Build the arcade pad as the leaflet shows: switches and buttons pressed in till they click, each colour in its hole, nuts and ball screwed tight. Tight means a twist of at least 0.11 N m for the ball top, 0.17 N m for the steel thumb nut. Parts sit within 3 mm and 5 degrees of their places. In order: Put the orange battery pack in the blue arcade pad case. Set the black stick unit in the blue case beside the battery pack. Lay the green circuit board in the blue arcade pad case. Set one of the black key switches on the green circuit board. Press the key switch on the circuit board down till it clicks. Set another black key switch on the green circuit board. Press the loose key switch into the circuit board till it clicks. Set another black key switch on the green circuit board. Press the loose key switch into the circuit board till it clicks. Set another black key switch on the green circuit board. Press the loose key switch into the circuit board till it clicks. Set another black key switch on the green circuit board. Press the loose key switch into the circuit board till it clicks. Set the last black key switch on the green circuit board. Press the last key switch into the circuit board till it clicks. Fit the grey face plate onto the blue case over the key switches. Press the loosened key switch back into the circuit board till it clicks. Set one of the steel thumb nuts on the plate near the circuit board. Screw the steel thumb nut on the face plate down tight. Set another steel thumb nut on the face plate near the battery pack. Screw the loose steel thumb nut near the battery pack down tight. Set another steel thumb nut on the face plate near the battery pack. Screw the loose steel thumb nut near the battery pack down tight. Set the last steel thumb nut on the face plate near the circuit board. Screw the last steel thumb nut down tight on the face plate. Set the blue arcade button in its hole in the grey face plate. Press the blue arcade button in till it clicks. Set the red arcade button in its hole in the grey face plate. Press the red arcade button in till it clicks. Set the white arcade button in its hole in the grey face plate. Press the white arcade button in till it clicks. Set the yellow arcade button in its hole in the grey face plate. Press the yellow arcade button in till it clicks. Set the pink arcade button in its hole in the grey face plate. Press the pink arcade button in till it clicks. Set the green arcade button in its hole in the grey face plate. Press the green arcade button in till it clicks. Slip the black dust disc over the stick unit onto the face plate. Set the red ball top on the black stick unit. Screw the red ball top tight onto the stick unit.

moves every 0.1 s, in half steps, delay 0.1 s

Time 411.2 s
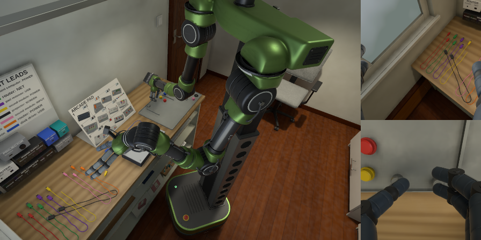C546 R464773574500600500458500409028t500477646i512522646m488522647e516692500 L434666356421553468485534593126t500575645i512425647m488426646e537690378

B471472558
B477478547
B486487529
hold
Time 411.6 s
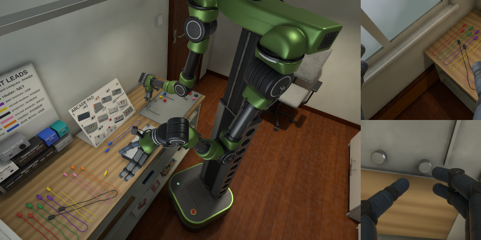C546 R453774573499600499473499404028t500477646i512522646m488522647e515692506 L457664355427552456471534589126t500575645i512425647m488426646e555690389

hold
hold
hold
hold
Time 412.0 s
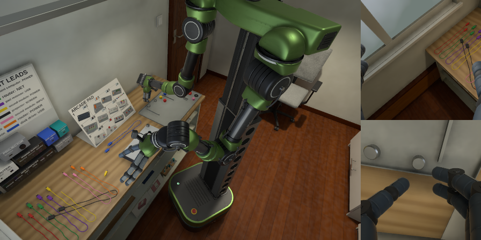C546 R451773571500600500473500404028t500477646i512522646m488522647e515692506 L456666351428553456470534589126t500575645i512425647m488426646e557690390

hold
hold
hold
hold
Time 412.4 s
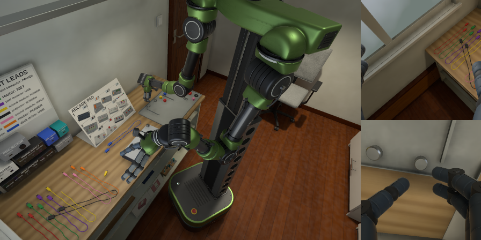C546 R452774572499600500473499404028t500477646i512522646m488522647e514692507 L457665353427553456470534589126t500575645i512425647m488426646e557690391

hold
hold
hold
hold
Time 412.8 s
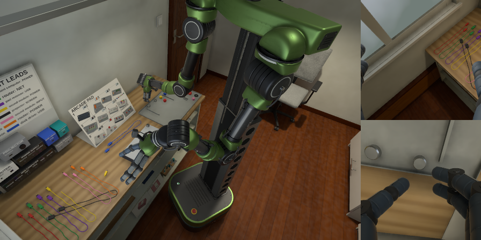C546 R452774571500600500473500404028t500477646i512522646m488522647e514692507 L457665352428553456470534589126t500575645i512425647m488426646e557690391

R504518502t500499500i500501500
R504540502
R504564500
R504578500500498500500
